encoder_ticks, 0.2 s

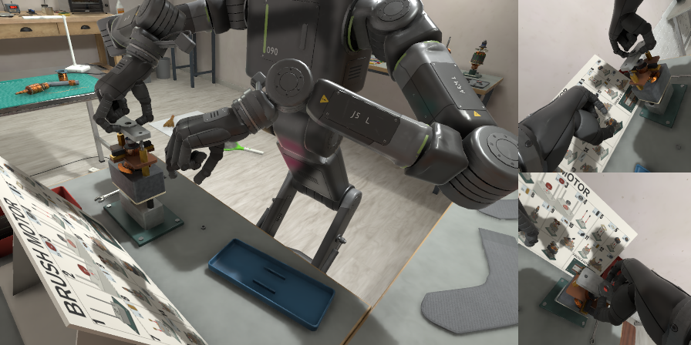R joints 73 32 -72 119 44 -98 76, 446 -76 1036, 0 0 -100, 100 0 0, 18, tips 17 24 106, 17 69 107, 6 45 62, -10 43 56, -22 42 51. L joints 46 50 -53 128 40 -59 34, 438 104 1017, 25 -18 -95, -78 55 -31, 15, tips 15 -26 124, 15 -68 125, 7 -44 74, -10 -40 66, -21 -39 60. Torso joints 358. Base. Camera 694 490 1303, -64 -56 -52, -69 72 6
2877,2413,1230,3402,2549,936,2912,18,17,24,106,17,69,107,6,45,62,-10,43,56,-22,42,51,2569,2622,1450,3507,2501,1378,2438,15,15,-26,124,15,-68,125,7,-44,74,-10,-40,66,-21,-39,60,358,0,0,2048

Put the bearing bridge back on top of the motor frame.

2874,2412,1231,3397,2554,938,2910,3,18,30,104,18,63,105,6,45,62,-10,42,56,-22,42,51,2569,2622,1450,3507,2501,1379,2438,15,15,-26,124,15,-67,125,7,-44,74,-10,-40,66,-21,-39,59,358,0,0,2048
